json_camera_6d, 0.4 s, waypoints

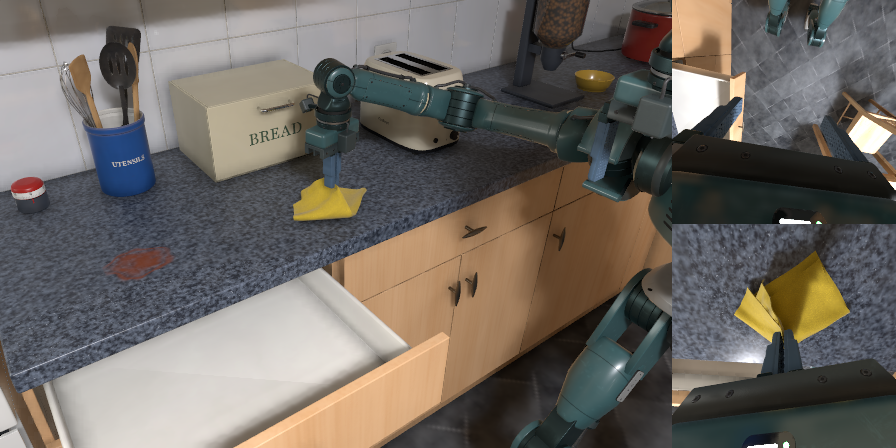R -9 -88 1111, -2 84 54, 62 -41 67, 4. L 350 -39 621, 1 84 54, 57 44 -69, 110. Camera 1503, -1 -84 -54
{"right": {"position": [-0.009, -0.088, 1.111], "rotation": [-0.782, -0.350, 0.516, 0.623, -0.409, 0.667], "gripper": 0.004}, "left": {"position": [0.350, -0.039, 0.621], "rotation": [0.819, -0.311, 0.482, 0.573, 0.436, -0.693], "gripper": 0.110}}

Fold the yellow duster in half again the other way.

{"right": {"position": [0.008, -0.093, 1.145], "rotation": [-0.615, -0.422, 0.666, 0.788, -0.333, 0.517], "gripper": 0.005}, "left": {"position": [0.350, -0.039, 0.621], "rotation": [0.819, -0.311, 0.482, 0.574, 0.436, -0.693], "gripper": 0.110}}
